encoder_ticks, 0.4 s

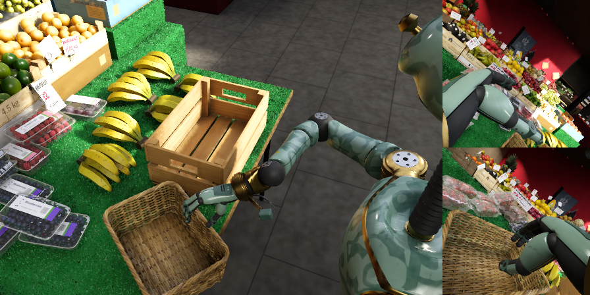R joints 80 38 94 118 -152 -55 75, 458 -6 183, 32 30 -90, 83 36 42, 37, tips 13 15 105, 18 65 105, 3 65 105. L joints 152 112 72 112 117 48 -113, 366 316 430, 46 -89 2, -89 -46 -3, 81, tips 13 10 103, 18 -89 104, 3 -89 105. Torso joints 540. Camera 209 458 887, 29 -68 -67, -92 -39 0
2964,2486,3118,3391,322,1424,2897,37,13,15,105,18,65,105,3,65,105,3779,3324,2867,3328,3378,2596,763,81,13,10,103,18,-89,104,3,-89,105,540

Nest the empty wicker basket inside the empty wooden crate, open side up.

2929,2276,3124,3392,227,1091,3132,38,13,14,105,18,64,105,3,65,105,3780,3325,2869,3324,3380,2601,760,81,13,10,103,18,-89,104,3,-89,105,540
